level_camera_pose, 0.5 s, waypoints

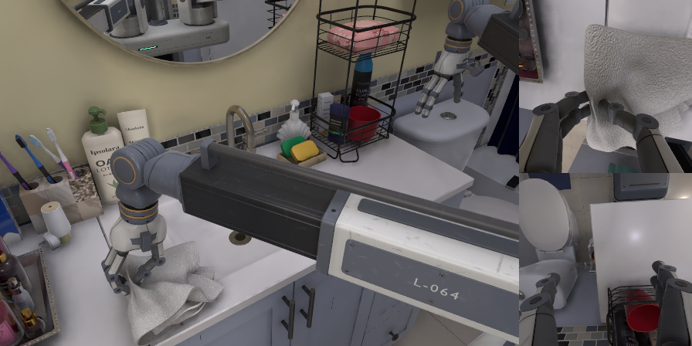R 488 450 952, 0 100 0, -85 0 -53, 126, tips 0 -75 146, 12 74 147, -12 74 147. L -228 559 456, -17 98 -10, 83 20 52, 6, tips 0 -2 140, 12 -24 146, -12 -24 146. Camera 630, -1 58 82, 100 1 0
R622613488500600500415500447126t500500500i500500500m500500500 L443640364483598490583520552006t500500500i500500500m500500500

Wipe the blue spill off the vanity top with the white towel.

L439652361482598490583521552000t500474480i500529488m500529488
